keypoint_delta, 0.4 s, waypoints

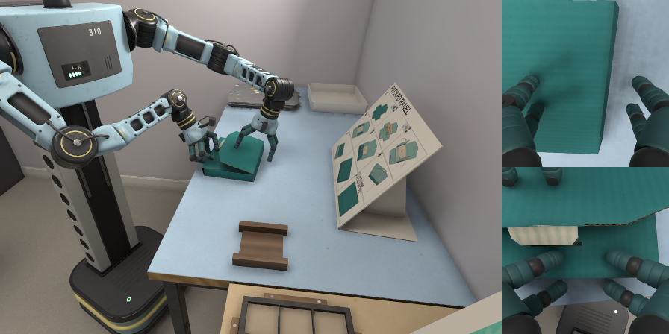R -116 513 815, 52 85 -10, -20 1 -98, 39, tips 18 -28 112, 19 27 112, -19 27 111, -19 -27 112. L 25 483 832, -29 95 6, 94 30 -17, 101, tips 19 59 131, 19 -59 131, -19 -59 131, -19 59 131. Base. Camera 532, 1 56 83, 100 -3 0

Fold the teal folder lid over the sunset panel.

R499504501498502505497502496t500498501i500502502m500500500r500499500 L472503506524497495511512498i500500500m500500500r500500500 B500500500
